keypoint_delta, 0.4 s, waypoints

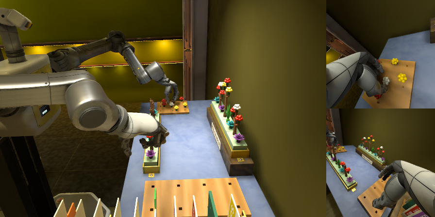R -73 356 532, -6 94 33, 91 -8 40, 69, tips 12 9 134, 26 93 136, 7 93 135, -11 43 71. L 24 536 1276, 0 100 0, -68 0 -74, 36, tips 14 -25 134, 26 -77 136, 6 -77 135, -11 -43 71. Base. Camera 586, -2 42 91, 100 5 0

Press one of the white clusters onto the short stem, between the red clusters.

R500500500496500499504500502t500500500i500500500m500500500r500501499 L500525499499500498506499504t500501501i500500500m500500500r500500500 B500500500
